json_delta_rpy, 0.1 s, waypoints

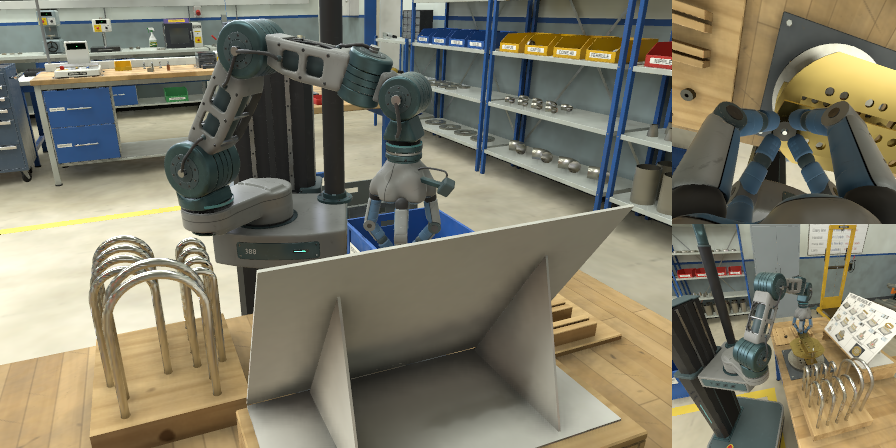R 372 291 167, 0 0 -100, -12 -99 0, 20, tips 0 -20 157, 21 0 157, 0 19 157, -18 0 157. Base. Camera 1240 204 561, -93 -3 -37, -2 100 -2

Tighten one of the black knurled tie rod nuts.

{"arm": {"position": {"x": 0.1, "y": -0.2, "z": -1.8}, "rotation": {"roll": 0.1, "pitch": -0.2, "yaw": -0.1}, "grip": 0.16, "thumb": {"thumb_x": 0.0, "thumb_y": -3.5, "thumb_z": 0.1}, "index": {"index_x": 3.2, "index_y": 0.0, "index_z": 0.1}, "middle": {"middle_x": 0.0, "middle_y": 3.6, "middle_z": 0.1}, "ring": {"ring_x": -3.6, "ring_y": 0.0, "ring_z": 0.3}}}
